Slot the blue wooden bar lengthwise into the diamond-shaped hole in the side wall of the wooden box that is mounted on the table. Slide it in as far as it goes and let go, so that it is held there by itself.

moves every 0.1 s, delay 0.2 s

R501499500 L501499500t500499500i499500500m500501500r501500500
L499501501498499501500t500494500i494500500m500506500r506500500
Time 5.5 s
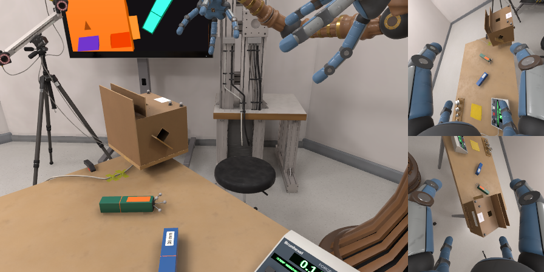C524 R503524552479570432403495525195t500390679i609500679m500609679r391500679e604529624 L542510403424559528526489596196t500610679i610500679m500390679r390500679e644524310

L496503502495499502500t500488500i488500500m500512500r512500500
L489508503489497503500t500489500i488500500m500512500r512500500
L480514504482495504500t500492500i489500500m500511500r511500500
L473520506477494504500t500495500i489500500m500511500r511500500
L470525508475493503500t500495500i489500500m500511500r511500500
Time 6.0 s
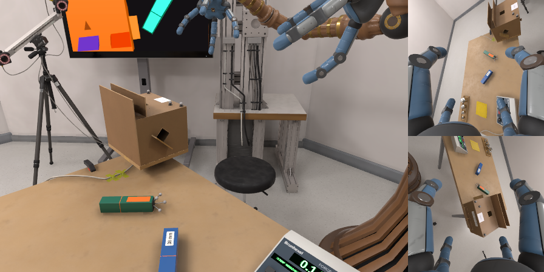C524 R503524552479570432403495525195t500390679i609500679m500609679r391500679e604529624 L537513403421559518523502597174t500597679i597500679m500403679r403500679e641520310

L469529508475493501500t500494500i489500500m500511500r511500500
L469531508475493498500t500492500i489500500m500511500r511500500
L470532508476493495500t500492500i489500500m500512500r511500500
L470533508477493494500t500491500i488500500m500512500r512500500
L470534507478494492500t500491500i488500500m500512500r512500500e441482546
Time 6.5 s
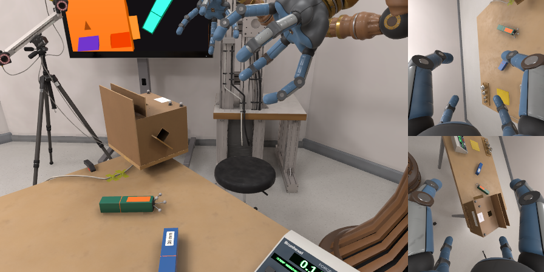C524 R503524552479570432403495525195t500390679i609500679m500609679r391500679e604529624 L520529406421558481513546588147t500587679i579500679m500421679r421500679e616499320

L470536507479494489500t500491500i488500500m500512500r512500500e443492548
L471538507481493488500t500491500i488500500m500512500r512500500e446493553
L472539506482493487500t500491500i488500500m500512500r512500500e452486557
R502499500 L473539505485494484500t500489500i490500500m500505500r510500500e459493553
L474539505489495481500t500488500i494500500m500505500r506500500e463512547
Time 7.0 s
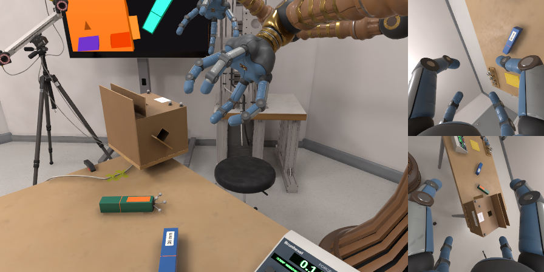C524 R503525552479570432403495525195t500390679i609500679m500609679r391500679e604529625 L503549409436557449515574565114t500572679i561500679m500439679r439500679e586489345

L475541504493495479500t500488500i497500500m500504500r503500500e468520541
L476542502497496478500t500499499i497500499m500503499r503500499e474512540
L477542501502497478500t500492498i485500496m500516496r515500496e478516535
L479541501506498478500t500496500i499500500m500501500r501500500e482529525
L481543499509499478500i504500501r496500501
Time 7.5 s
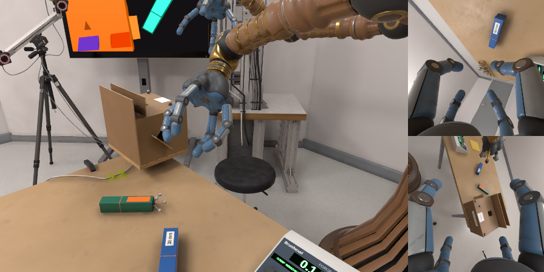C524 R503525552479570432403495525195t500390679i609500679m500609679r391500679e604529625 L489572410465567434538574555092t500559679i552500679m500447679r448500679e568491371

L482544497512500480500t500499501i507500502
L484545496514501483500
L487545496515502485500
L491543494515504489500
L494540494513506494500
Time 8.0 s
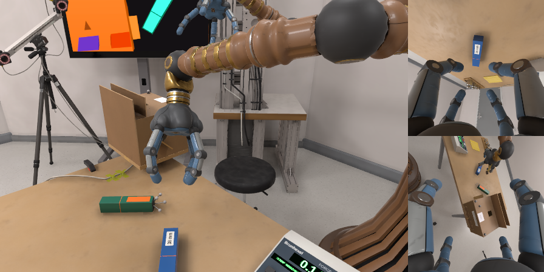C524 R503525552479570432403495525195t500390679i609500679m500609679r391500679e604529625 L480598411496586449561543567086t500553679i552500679m500447679r447500679e561508381

L497533494509505498500
L500525495506502501500
L501516496504501501500
L501508498
L501503500
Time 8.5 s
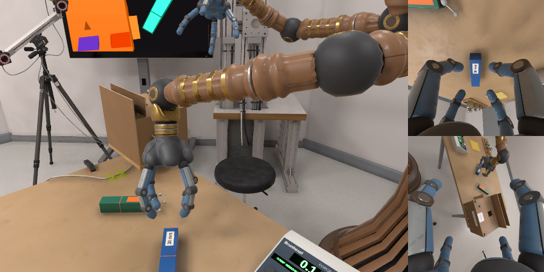C524 R504524552479570432403495525195t500390679i609500679m500609679r391500679e604529625 L477617408502594465569525569086t500553679i552500679m500447679r447500679e561522379

hold
hold
L501499499
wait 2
L502498499
hold
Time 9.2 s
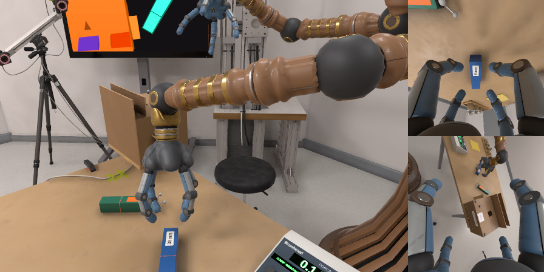C524 R503524552479570432403495525195t500390679i609500679m500609679r391500679e604529625 L477618408501594466569524568086t500553679i552500679m500447679r447500679e562523379

hold
hold
L501506497
L501513495
L502518493
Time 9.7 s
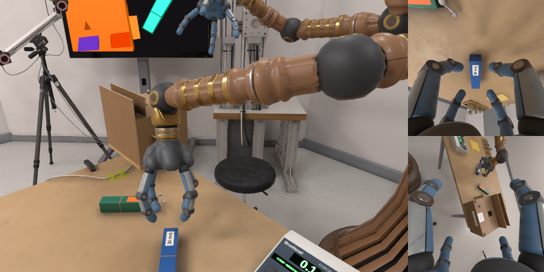C524 R504524552479570432403495525195t500390679i609500679m500609679r391500679e604529625 L477618408501594466569524568086t500553679i552500679m500447679r447500679e562523378

L502520492
L501522491
L501521492500500501500t500497500i497500500m500503500r502500500
L502519494t500497499i496500499m500503499r503500499
L502516495t500494498i491500498m500509498r509500498
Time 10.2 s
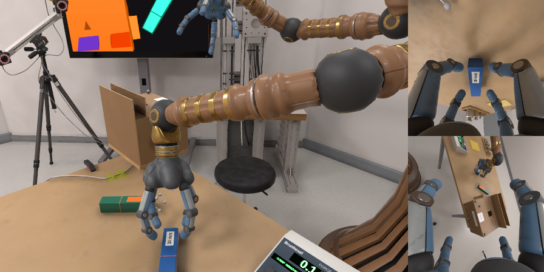C524 R503524552479570432403495525195t500390679i609500679m500609679r391500679e604529625 L477629404502594466569524568086t500553679i552500679m500447679r447500679e562528379

L501511497t500496500i496500500m500504500r504500500
L501506498t500497501i498500501m500503501r503500501
Lt500500501i499500500m500501500r501500500
L501500499t500494498i489500497m500510497r510500497
Lt500496500i497500500m500503500r503500500
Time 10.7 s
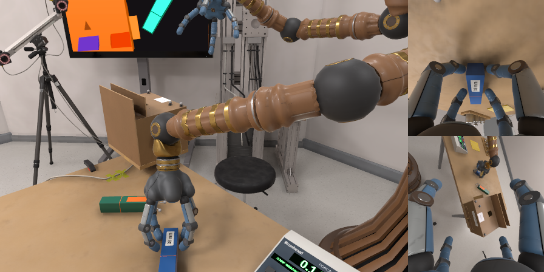C524 R503525552479570432403495525195t500390679i609500679m500609679r391500679e604529625 L477636402501594466569524568073t500547679i546500679m500454679r453500678e563533379

Li498500501m500502501r502500501
Lt500498501i505500502m500501502r500500502
Lt500496501m500503501r503500501
Lt500495500m500504500r504500500
Lt500495500i501500500m500505500r505500500
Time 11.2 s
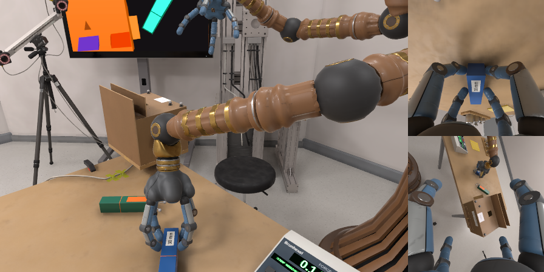C524 R503525552479570432403495525195t500390679i609500679m500609679r391500679e604529625 L477636402501594466569524568063t500541679i543500679m500459679r458500679e563533379

Lt500499500m500501500r505500500
L501499500r501500500
Lt500494498i492500498m499509497r506500498
Lt500489495i484500494m499516493r513500494
Lt500486494i480500493m499521491r519499492
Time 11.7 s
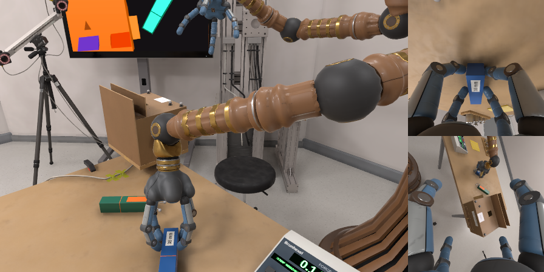C524 R504524552479570432403495525195t500390679i609500679m500609679r391500679e604529625 L477636402501594466569524568058t500538679i544500679m501460679r462500679e563533379

Li485501494r516497493
Li488504495m496517493
Li489506495r513495494
Lm494516493r513494494
L501498500i489507495
L502494500
L502488501i489508496m493516494r513493495
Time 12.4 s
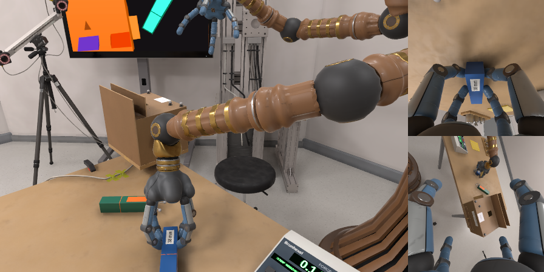C524 R503524552479570432403495525195t500390679i609500679m500609679r391500679e604529625 L477636402501594466569524568049t500534678i537497676m503465677r467503677e563533379

L503479505499504499500e498494502
L506472511497509498500i489509496m492516493r513492494
L508472515493515496500
L509476518491521495500
L509480522490524494500i488510496m491516493r513491494
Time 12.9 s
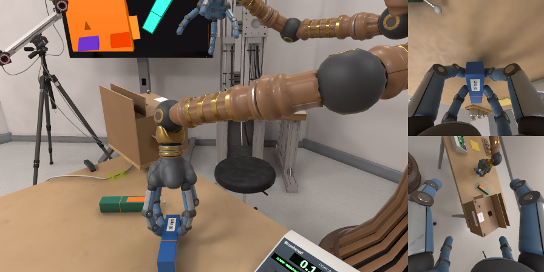C524 R503524552479570432403495525195t500390679i609500679m500609679r391500679e604530625 L479627406499593463575525561049t500534678i537497677m503465678r467503677e563528377

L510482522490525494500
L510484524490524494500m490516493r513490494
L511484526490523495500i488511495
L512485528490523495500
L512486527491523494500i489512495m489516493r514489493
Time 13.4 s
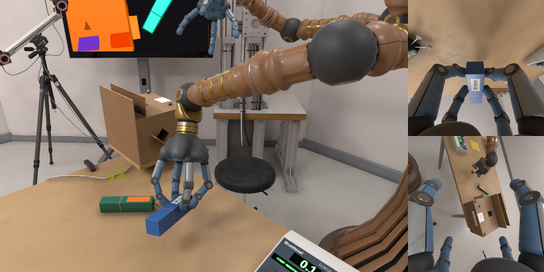C524 R503525552479570432403495525195t500390679i609500679m500609679r391500679e604530625 L483617418487585449596524515049t500534678i537498677m503466678r467503677e560518383

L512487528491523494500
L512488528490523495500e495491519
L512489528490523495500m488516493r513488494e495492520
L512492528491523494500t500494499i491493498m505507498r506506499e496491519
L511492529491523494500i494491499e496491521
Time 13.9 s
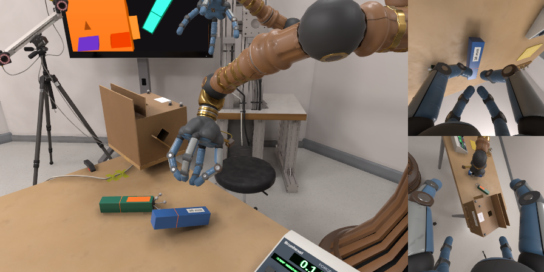C524 R504524553479570432403495525195t500390679i609500679m500609679r391500679e604529625 L489609433470577443594513468027t500525674i529508673m493479672r479492671e558509391

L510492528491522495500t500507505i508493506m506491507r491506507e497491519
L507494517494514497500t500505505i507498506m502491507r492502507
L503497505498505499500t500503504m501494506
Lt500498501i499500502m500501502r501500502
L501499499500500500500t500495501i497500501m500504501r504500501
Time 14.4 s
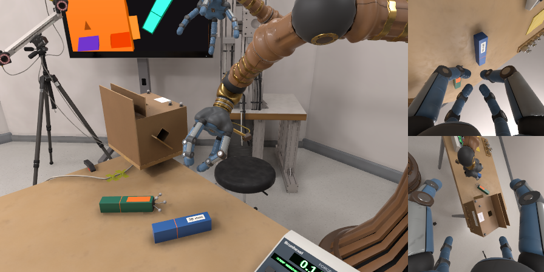C524 R504525553479570432403495525195t500390679i609500679m500609679r391500679e604529625 L493606446456571445577498436033t500527678i530500678m500474678r474500678e556503400

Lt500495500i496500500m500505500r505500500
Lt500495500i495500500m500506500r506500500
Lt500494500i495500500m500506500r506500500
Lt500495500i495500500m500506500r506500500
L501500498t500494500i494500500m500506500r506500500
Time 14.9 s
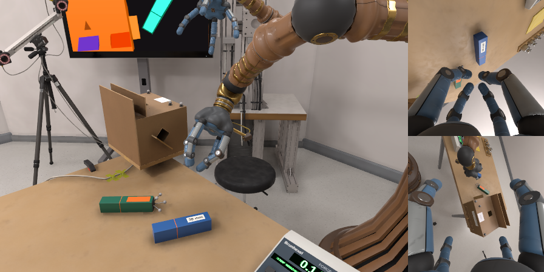C524 R504525553479570432403495525195t500390679i609500679m500609679r391500679e604529625 L493606446456571445577498436021t500521679i526500679m500480679r479500679e556502400

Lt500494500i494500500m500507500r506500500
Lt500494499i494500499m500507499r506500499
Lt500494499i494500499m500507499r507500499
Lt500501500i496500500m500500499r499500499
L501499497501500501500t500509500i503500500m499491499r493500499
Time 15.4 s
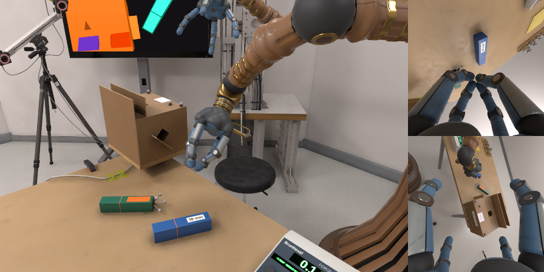C524 R503525553479570432403495525195t500390679i609500679m500609679r391500679e604529625 L493606446456571445577498436004t500511679i518500679m500488680r487500680e556502400

L502500495502500503500t500517501i510500500m499486499r487500499
L505501489504500505500t500517500i515500500m500482500r483500500
L508501484507500507500t500517499i518500500m500481500r482500500
L510502480509500508500t500516499i518500500m500481500r481500500
L511502478509500508500t500517500i519500501m500481501r481500501
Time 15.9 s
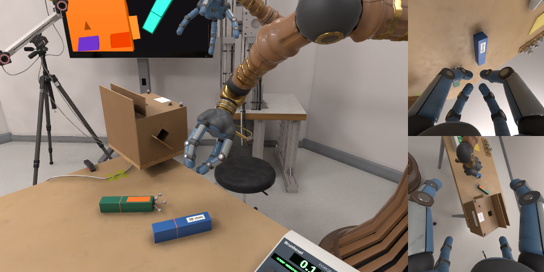C524 R503525553479570432403495525195t500390679i609500679m500609679r391500679e604529625 L494606443452571449577505436035t500529679i526500678m500474679r474500678e557502396

L512503478509500508500t500516500i518500500m500482500r482500500
L512505478510500508500i512500500m500488500r488500500
L510506479512500504500
L508506481514500500500e519508459
L506506483514499495500
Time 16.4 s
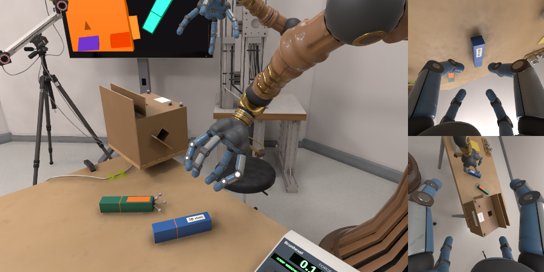C524 R504525553479570432403495525195t500390679i609500679m500609679r391500679e604530625 L500609432442572462574528439084t500552679i551500679m500449679r449500679e563500377

L504507485514499491500
L500507488513499489500
L499509489512499488500
L497509491511498489500
L496509493509498491500
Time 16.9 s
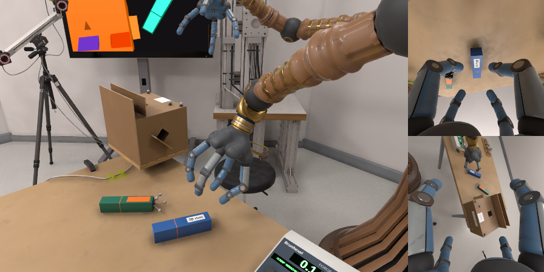C524 R504524552479570432403495525195t500390679i609500679m500609679r391500679e604530625 L501613425454586480580531449086t500553679i553500679m500447679r447500679e574502358

L496508496506498493500
L497507497503499495500
L498505498501500497500
L499502498
L500500499
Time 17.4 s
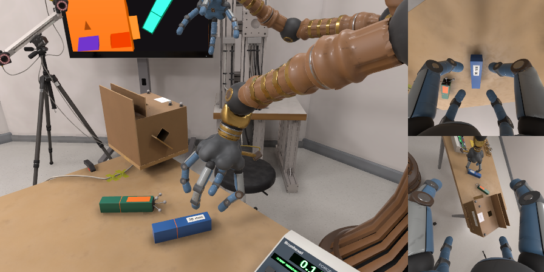C524 R503525552479570432403495525195t500390679i609500679m500609679r391500679e604529625 L500618423467594489586525455086t500553679i553500679m500447679r447500679e576505353

hold
hold
hold
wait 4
L499506500
L497512499500501500500
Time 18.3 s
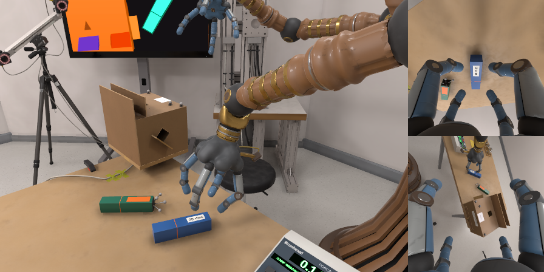C524 R503524552479570432403495525195t500390679i609500679m500609679r391500679e604529625 L499619422467594489586525455086t500553679i553500679m500447679r447500679e576506353

L495517498
L494519497
L495521497
L495521497500500500500t500498500i498500500m500503500r503500500
L496518498i497500500
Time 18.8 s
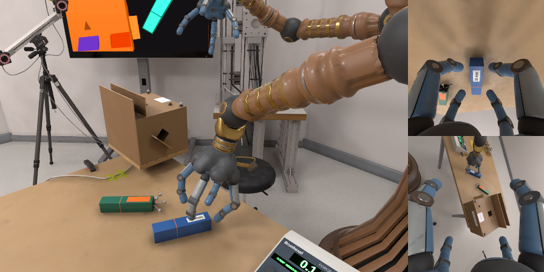C524 R503525552479570432403495525195t500390679i609500679m500609679r391500679e604529625 L497628422468594489585524454086t500553679i553500679m500447679r447500679e575511355

L497515499t500494499i491500498m500508498r508500498
L499510499t500496500i496500500m500504500r504500500
L500506499t500496501i497500501m500503501r503500501
Lt500498500i496500500m500504500r504500500
Lt500499500i499500500m500501500r501500500
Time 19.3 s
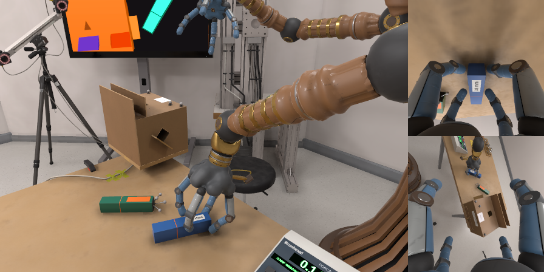C524 R503525552479570432403495525195t500390679i609500679m500609679r391500679e604529625 L494636421468594489585524454074t500547678i546500678m500453678r453500678e573517357

Lt500496499i495500499m500505499r505500499
Lt500499500i499500500m500501500r501500500
Lt500496501i496500501m500504501r504500501
Lt500497501i497500501m500503501r503500501
Lt500495500i496500500m500504500r504500500
Lt500494500i494500500m500506500r506500500
Lt500494500
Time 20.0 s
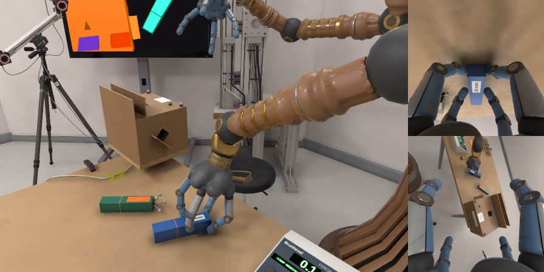C524 R503524552479570432403495525195t500390679i609500679m500609679r391500679e604529625 L494637421468594489585524454064t500542679i541500679m500459679r458500679e573518357

Lt500498499i498500499m500502499r502500499
Lt500494497i491501496m499509496r509500496
Lt500489495i484501493m499517493r516499493
Lt500487494i481501492m499519492r518499492
Li483503492r516497493
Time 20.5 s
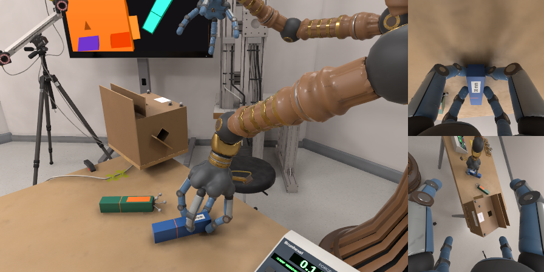C524 R503525552479570432403495525195t500390679i609500679m500609679r391500679e604530625 L494637421468594489585524454055t500537679i537499678m501463678r463501678e573518357

Li485506493m495515493r514495494
Li486508494m494514494r513493495
L501499500i486509494r513492495
L501498500
L501494500i486511494m493514494r513491495
L501488501500501500500
L502478505498503500500e498491503
